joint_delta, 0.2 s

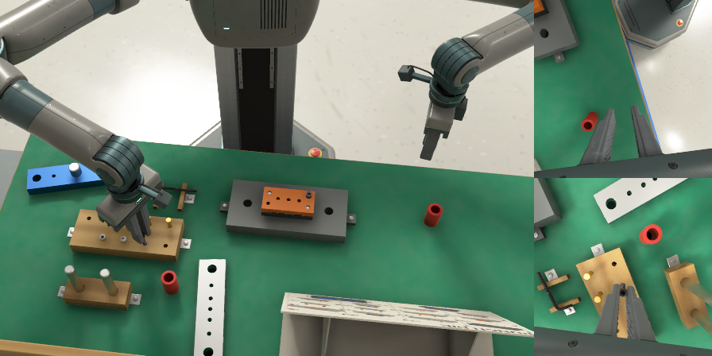R joints 102 44 -106 105 -84 80 7, 597 -244 926, 0 0 -100, 79 -61 0, 11. L joints 111 71 -102 131 -80 92 -49, 436 366 987, 0 0 -100, -95 31 0, 28. Torso joints 665. Base. Camera 1268 0 2117, -56 1 -83, 2 100 0

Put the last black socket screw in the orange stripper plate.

R532494522498534537473489 B500500500
